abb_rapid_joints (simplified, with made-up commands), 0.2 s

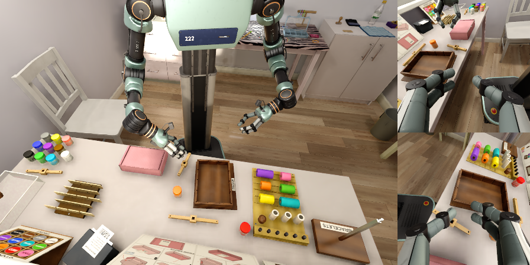R joints -14 17 108 62 -78 -5, 385 -144 137, 18 70 -69, 97 0 26, 24, tips 0 -21 145, 12 20 146, -12 20 146. L joints -28 28 112 83 -70 -12, 298 154 151, 11 -84 -53, -98 0 -21, 29, tips 0 24 145, 12 -23 147, -12 -23 146. Torso joints 805. Base. Camera 898 -154 817, -66 11 -74, 15 99 1
T_ROB_R: MoveAbsJ [-14.1,17.4,107.7,61.5,-77.8,-5.0], v10, fine, tool0;
T_ROB_R: g_MoveTo 24.0;
T_ROB_R: Set_thumb [0.0,-21.1,145.3];
T_ROB_R: Set_index [11.5,19.9,146.3];
T_ROB_R: Set_middle [-11.5,20.0,146.5];
T_ROB_L: MoveAbsJ [-28.0,28.1,111.9,83.3,-70.5,-11.8], v10, fine, tool0;
T_ROB_L: g_MoveTo 29.2;
T_ROB_L: Set_thumb [0.0,23.6,145.2];
T_ROB_L: Set_index [11.5,-22.8,146.7];
T_ROB_L: Set_middle [-11.5,-22.6,146.4];
Set_torso [804.6];
Set_base [0.0,0.0,0.0];

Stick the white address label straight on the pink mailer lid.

T_ROB_R: MoveAbsJ [-14.1,18.2,107.3,62.6,-77.3,-5.3], v200, fine, tool0;
T_ROB_R: g_MoveTo 24.3;
T_ROB_R: Set_thumb [0.0,-21.6,144.9];
T_ROB_R: Set_index [11.5,20.3,146.4];
T_ROB_R: Set_middle [-11.5,20.3,146.6];
T_ROB_L: MoveAbsJ [-27.9,27.3,112.4,82.2,-70.8,-11.2], v150, fine, tool0;
T_ROB_L: g_MoveTo 29.3;
T_ROB_L: Set_thumb [0.0,23.0,145.2];
T_ROB_L: Set_index [11.5,-22.4,146.7];
T_ROB_L: Set_middle [-11.5,-23.0,146.5];
Set_base [3.8,19.3,1.6];
